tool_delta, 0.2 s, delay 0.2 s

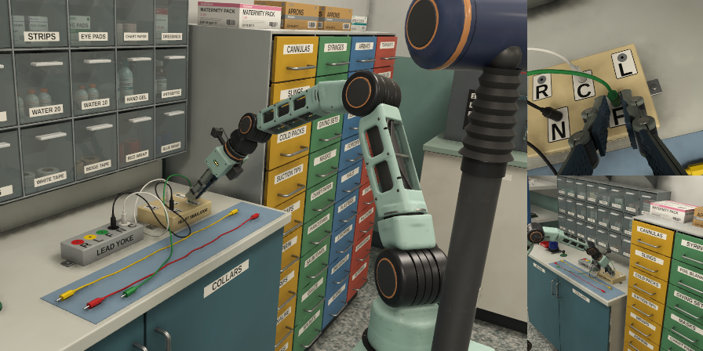R -161 480 1392, -56 76 33, 51 0 86, 17. Base. Camera 1431, 2 29 96, 100 -6 0

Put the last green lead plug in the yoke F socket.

R499500423502500502505 B500500500
